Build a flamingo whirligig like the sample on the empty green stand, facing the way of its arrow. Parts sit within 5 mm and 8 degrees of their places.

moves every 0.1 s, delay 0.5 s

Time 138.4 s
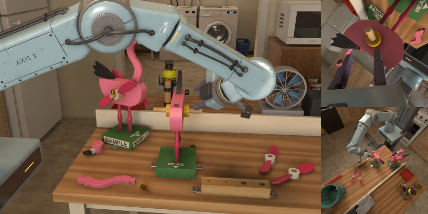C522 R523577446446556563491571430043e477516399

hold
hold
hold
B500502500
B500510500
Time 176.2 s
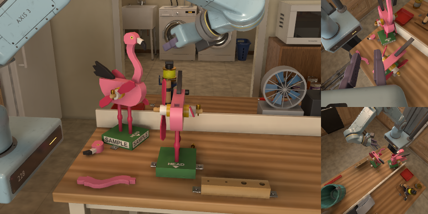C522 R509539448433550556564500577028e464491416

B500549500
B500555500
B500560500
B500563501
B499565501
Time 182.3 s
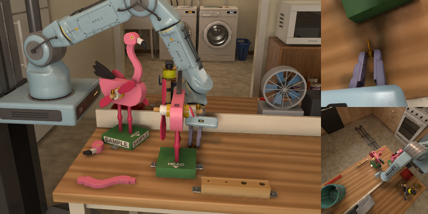C522 R525628484488586451403500524012e488514509

R500478504
R502470517
R504468531
R505466542
R505464546500500500500e491477523
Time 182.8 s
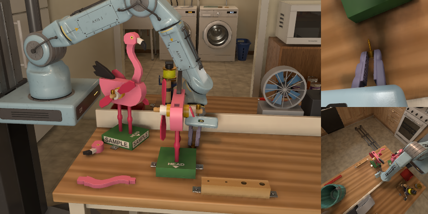C522 R525627484488586451403500524012e488514509

R505461545e489477522
R504458541e487477521
R504455538
R504452534
R503449526
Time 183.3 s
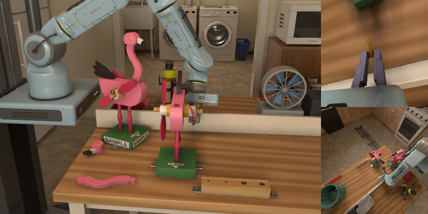C522 R527610498488587451403500524012e484503516

R502445519
R501443508
R500443497
R498447481
R496453467
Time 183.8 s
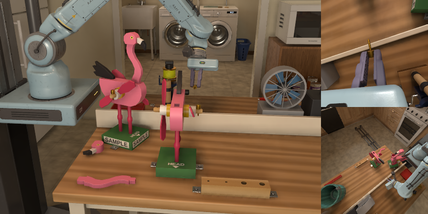C522 R530586519488587451403501524012e476490527

R495464456
R494474449
R494484445e488494477
R495492447
R496497456
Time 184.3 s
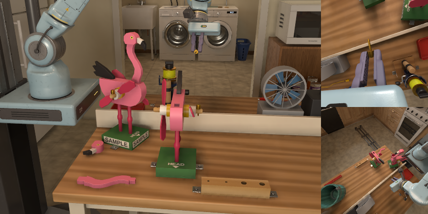C522 R529556518488587451403501524012e464477530

R496500468
R498501483
hold
hold
hold
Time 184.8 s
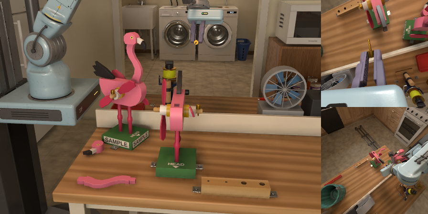C522 R526545490488587451403500525012e456472520

B500499500
B500496500
B500490500
B500482500
B500474500
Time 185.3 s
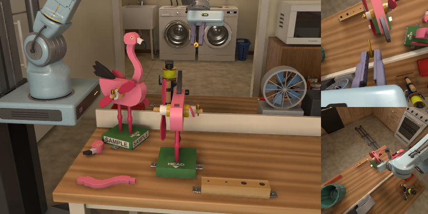C522 R525545484488586451403500524012e455473517

B500468500
B500462500
B500455500
B500450500
B500446500
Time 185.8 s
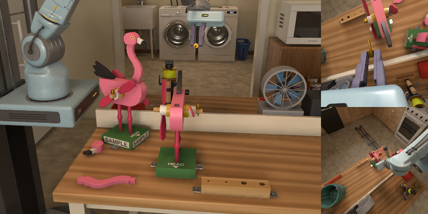C522 R525545478488586451403500524012e455473513

B500441501
B500437501
B500434500
B500433500
B500431500
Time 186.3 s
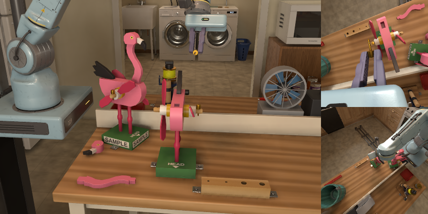C522 R522545455488586451403500524012e452473491

B500431500
B500430500
B500432500
B500434500
B500437500
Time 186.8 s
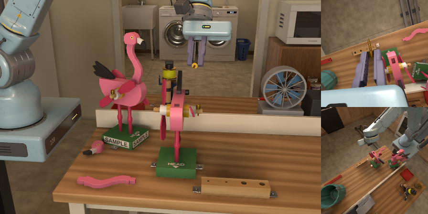C522 R518545420488586451403500524012e448473457

B500441501
B500444501
B500449500
B500454500
B500459500
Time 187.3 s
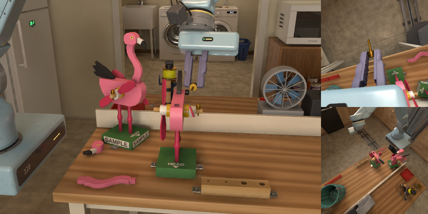C522 R514545383488586451403500524012e444473419

B500466500
B500473500
B500481500
B500488500
B500495500
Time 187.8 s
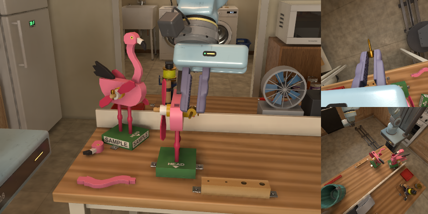C522 R510545355488586451403500524012e440473390

hold
hold
R498499510500503495500
R495498522501506489500
R492498536502508483500
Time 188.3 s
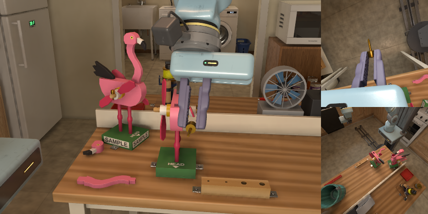C522 R509545343488586451403500524012e439473377

R491501545503510479500
R491504552505512477500
R492506555506513477500
R493508555507513477500
R493510553509512478500
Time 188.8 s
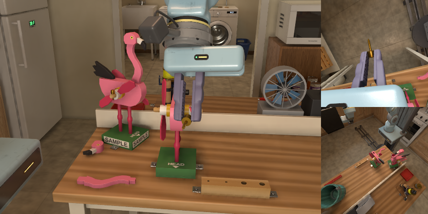C522 R508545350495588452405511530012e436470379

R494510550509511480500
R495510546509511482500
R495510545510510483500
R495510542510509484500
R496510541510509484500
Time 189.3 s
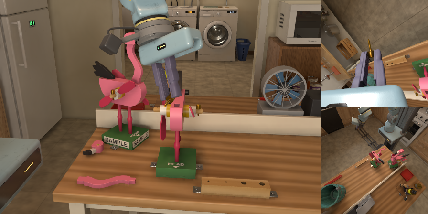C522 R504548379524588459427544552012e422462389

R497510540511509485500
R496510538511508486500
R497510537511507487500
R497511538512507487500
R497511538513507487500
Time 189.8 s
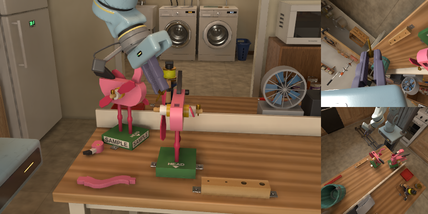C522 R501553404546583468454553572012e417460397

R497512539513507486500e513507515
R498513541515507485500e520511514
R498515544517507485500
R499517544519507485500
R500519545521507484500
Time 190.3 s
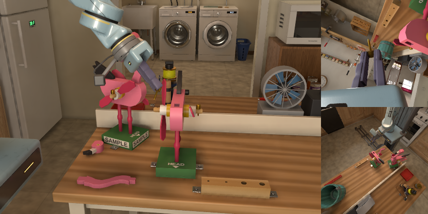C522 R499559425562575477478545587012e419461406

R502518537519505486500
R503515526515503490500
R502509514510502494500
R501504505
hold
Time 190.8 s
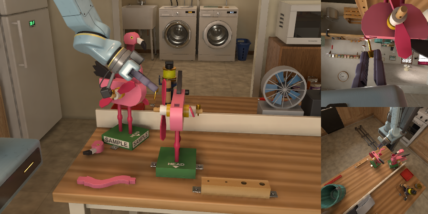C522 R498568448579560488500519598012e429468416

hold
hold
hold
hold
R500500499
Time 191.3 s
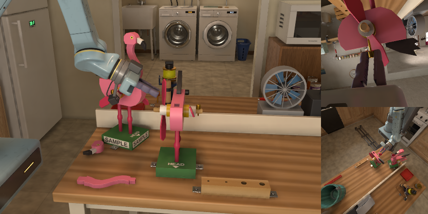C522 R499573458586551495506499600012e439476424

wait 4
R500502500500500499500
R500505500
R500506500
R500506500
R500505500
R501506500
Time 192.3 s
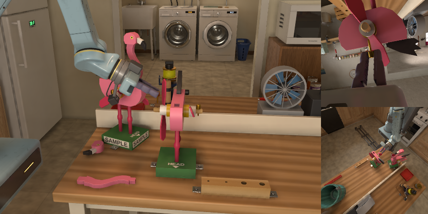C522 R499573458586551495506499600012e439476424

R501506499
R500505500
R499505500500500498500
R498504500500500496500
R499505500
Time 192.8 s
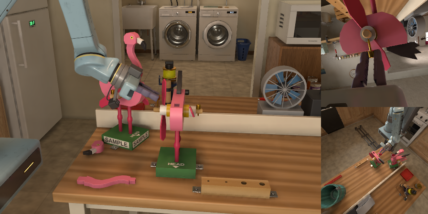C522 R499576458586550495506499600012e441478425

R499505500
R500505500500500501500
R500505500500500503500
R501503500500500503500
hold
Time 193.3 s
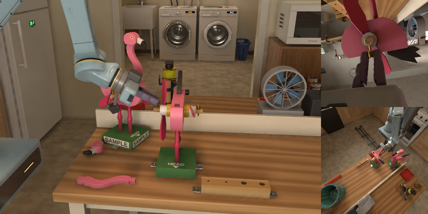C522 R499579458588548495506499600012e443480427

hold
hold
R500500500
R500500500500500500512
hold
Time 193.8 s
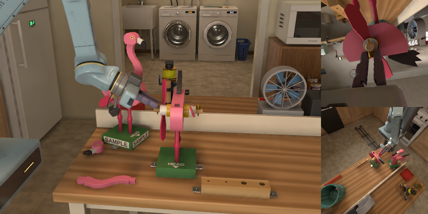C522 R499581458587550495506499600012e444481428

hold
hold
R499500500
R494497502
R488493503
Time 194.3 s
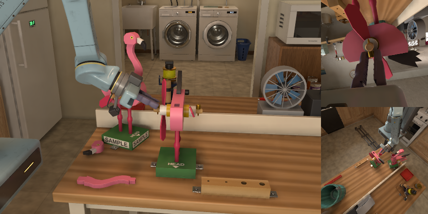C522 R499581458586550495506499600016e444481427

R483490503
R482490502
R488493501
hold
hold
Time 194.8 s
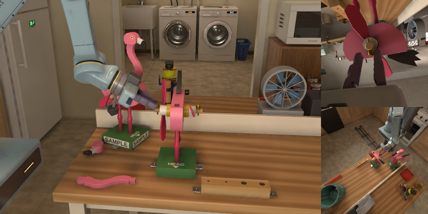C522 R497580458586550495506499600024e444481428

hold
hold
hold
hold
hold
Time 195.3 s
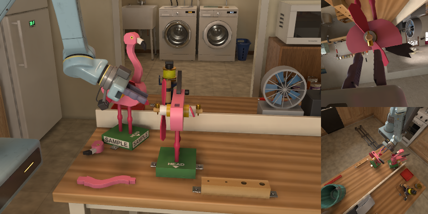C522 R491577459586550495506499600024e439477428

hold
B500496500
B500487500
B500474500
R500500499 B500461500
B500451499
B500445499
B500441499
B500441500
B500446500
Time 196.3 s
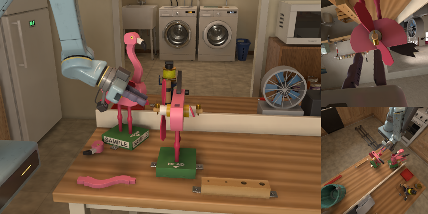C522 R491577454586550495506500600024e438477422

B500453500
B500462499
B500475499
B500488500
hold
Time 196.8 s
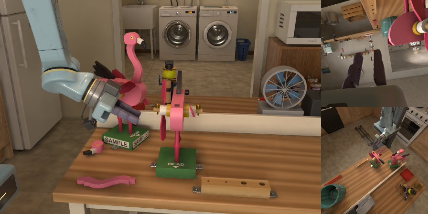C522 R487577424586550495506499600024e435477393

hold
hold
hold
hold
R498502502493495502500
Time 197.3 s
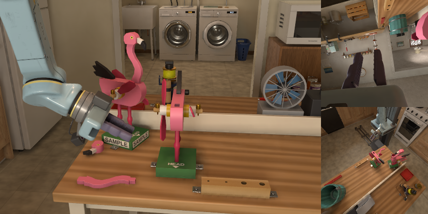C522 R485577405586550495506499600024e433477374

R496505504484490505503
R493508506477485507500
R492510507472481509506
R491512508470478509500
R490514508470476509503
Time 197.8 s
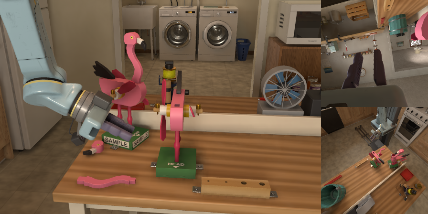C522 R485577406586550495505501600024e433477375

R489516509470475510500
R489516509471475510503
R488517509472474509500
R488517509473473509500
R488517509474471509500
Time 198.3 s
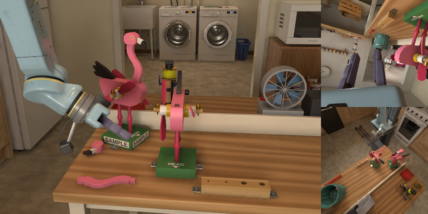C522 R481582410579561497469545584032e430477378

R488517509475471509503
R488518509475470508500e494506516
R488518510477469508500e494507517
R488518510478469509500
R488518509478468509500
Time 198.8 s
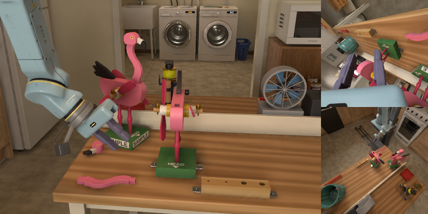C522 R475592415568573498430566527036e428479385

R487518509480467508500
R487518509481467508500
R487518509482466508500
R487519509482465508500
R488518508484465507500
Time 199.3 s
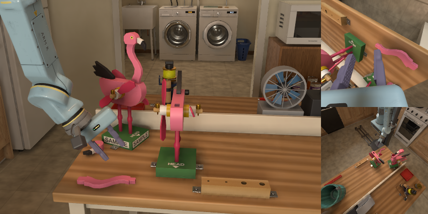C522 R468601420556583499426550455039e426482393

R488518507486466507500
R491515506489472506500
R493511505492480505500
R497505502496489503500
R499501500
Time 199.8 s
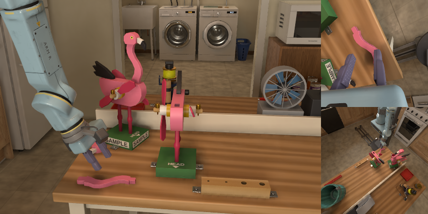C522 R461612425542591501467516407039e424488401

hold
R500500500500500500500
hold
hold
hold
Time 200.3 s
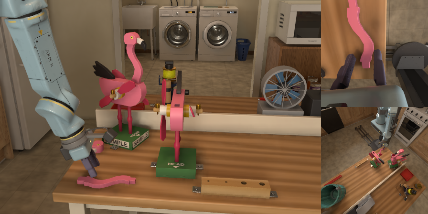C522 R458618427534594502505500400039e423492407

hold
R499500501
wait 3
R503508500
R506516500
R507518501
R506515501
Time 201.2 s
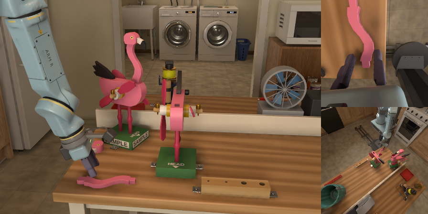C522 R457617428534594502505500400039e423492407

R505513500
R504511500500500500489
R503507502
R501505504
hold
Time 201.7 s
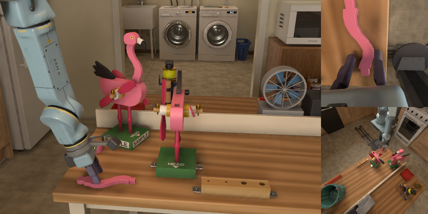C522 R459624428534594502505500400039e427496408

hold
hold
R501500501500500500483
hold
R500500500
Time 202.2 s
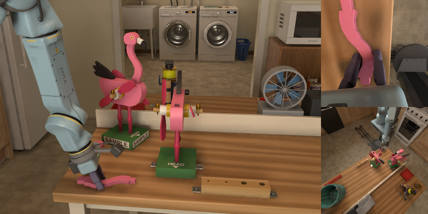C522 R461628429534594502505500400028e430501410

hold
hold
hold
hold
hold
R500490500
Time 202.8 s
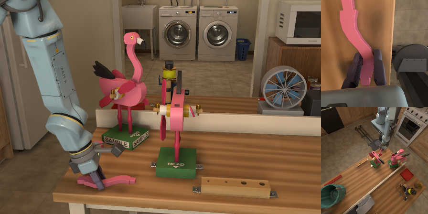C522 R461628429534594502505500400024e430501410

R501479500500500499500e483483498
R505468501500500494500e477477497
R511460502499500488500
R519453503498499482500
R525450504498499478500
R528450504498500476500
R531449505498500474500
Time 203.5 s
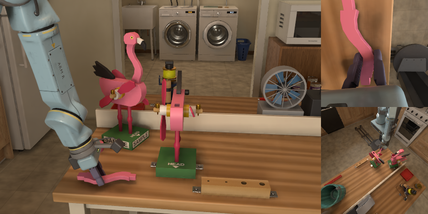C522 R461624429534594502505500400023e426498409

R532451506498499473500
R534451506497499472500
R536451507497500471500
R537452507497500469500
R538456507496500467500e490523526
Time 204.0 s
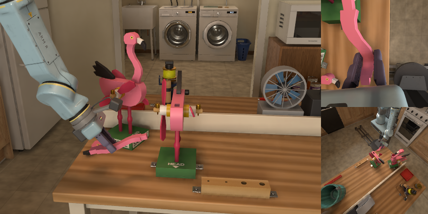C522 R472599430564577500505496400023e413486407

R539458507496501465500
R537465508496501464500
R533474507496501466500
R524487506497500473500
R516497504498500481500
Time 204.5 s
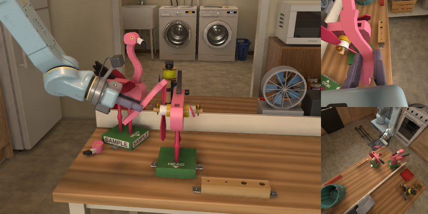C522 R491572433594535497501488401023e405486411

R508501501498500490500
R503501500499500496500
hold
R500501500
hold
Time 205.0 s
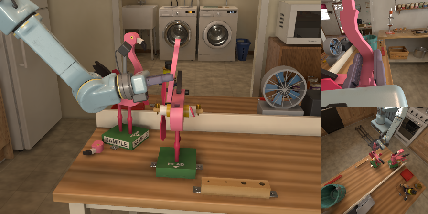C522 R509555437597476495491484402023e405508427

hold
R500502500
R500504500
R500505500
R500505500
R500506500
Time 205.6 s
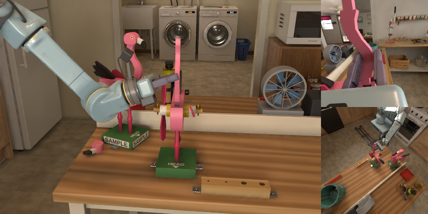C522 R511555437594466495489484402023e406514430

R500506500
R500505500
R500505500
R500505500
R500506500
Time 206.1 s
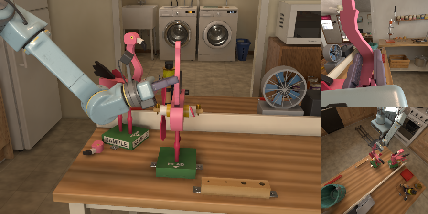C522 R511557437594466495489484402023e406516431

R500506500
R500505500
R500504500
R500505500
R500504500
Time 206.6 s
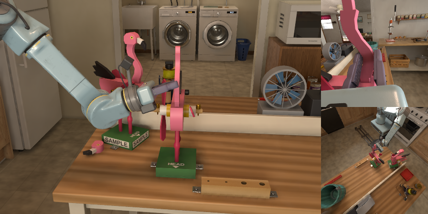C522 R511560437594466495489484402023e407518432

R500502500
R500500500
hold
hold
hold
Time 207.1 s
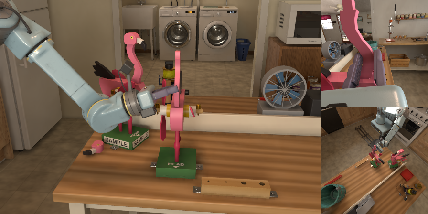C522 R511563437594466495489484402023e408520433

hold
hold
R500500500500499500511
hold
hold
hold
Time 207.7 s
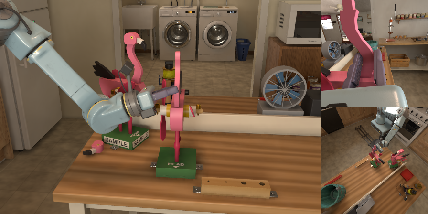C522 R511563437594466495489484402023e408521433

R497501500
R491503499
R481506496500500502500
R470510492500500507500
R461514490500499515509
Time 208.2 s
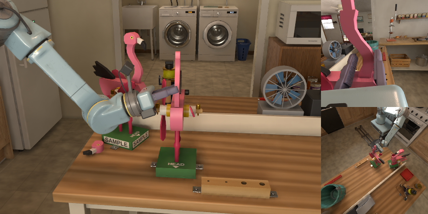C522 R511563437594466496490484402035e408520433

R455522491500498526500
R452530496500497534515
R453536507499496537500
R454539517499496536507
R456540524500497534500
